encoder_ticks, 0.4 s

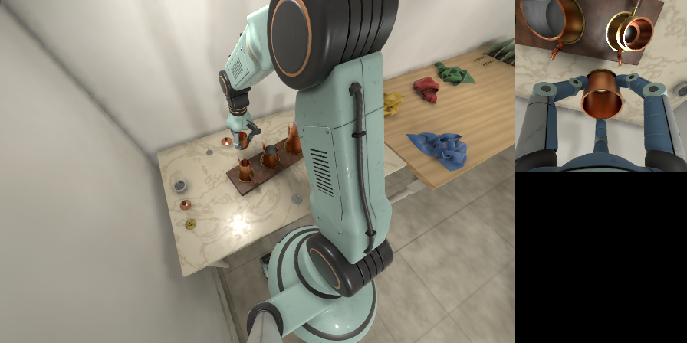R joints -5 25 103 0 47 -76, 488 40 159, 0 0 -100, 17 99 0, 46, tips 0 -29 145, 27 16 146, -29 16 146. Torso joints 315. Base. Camera 30 181 701, 47 -22 -86, -42 -91 0
1995,2337,3216,2046,2587,1186,46,0,-29,145,27,16,146,-29,16,146,315,0,0,2048

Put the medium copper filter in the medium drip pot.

2110,2256,3313,2053,2576,1067,32,0,-3,133,-8,-3,124,7,-3,126,315,0,0,2048
